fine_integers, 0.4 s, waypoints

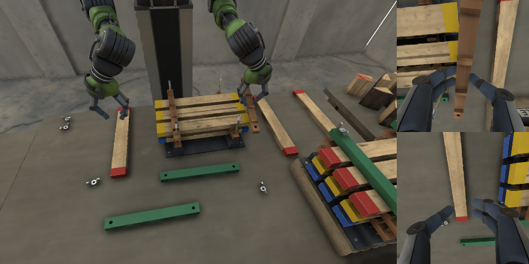R 366 -220 167, -1 0 -100, 0 100 0, 33, tips 0 -26 146, 12 25 146, -12 24 147. L 358 272 156, 0 0 -100, 17 99 0, 19, tips 0 18 145, 12 -18 146, -12 -18 146. Base. Camera 888 -40 629, -64 14 -75, 19 98 3
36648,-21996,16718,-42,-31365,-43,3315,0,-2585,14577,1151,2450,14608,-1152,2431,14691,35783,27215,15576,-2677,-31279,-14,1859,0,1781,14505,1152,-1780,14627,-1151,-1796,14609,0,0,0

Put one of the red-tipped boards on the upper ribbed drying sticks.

36122,-21996,15737,-40,-31379,-9,5277,0,-3834,14577,1151,3700,14708,-1152,3734,14691,35491,26984,16622,-2477,-31383,21,353,0,374,13998,1151,-479,14128,-1152,-586,14198,0,0,0
